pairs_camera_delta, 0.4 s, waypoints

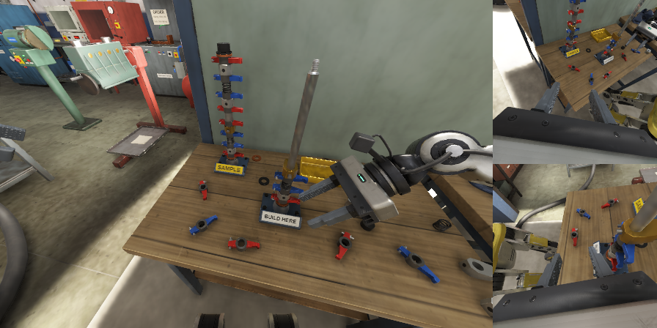R 129 91 333, -75 51 43, -3 -67 74, 52. L -372 -34 255, 63 19 75, 57 55 -61, 56. Base. Head 0 42. Camera 448, 0 -75 -66

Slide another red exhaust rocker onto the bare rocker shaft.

R: position x=-128 y=+70 z=+49 rotation rx=-0.2 ry=+0.7 rz=+2.3 | L: position x=+0 y=+0 z=+0 | base forward=+0 left=+0 turn_left=+0.0 | head pan=+0.0 tilt=-0.1
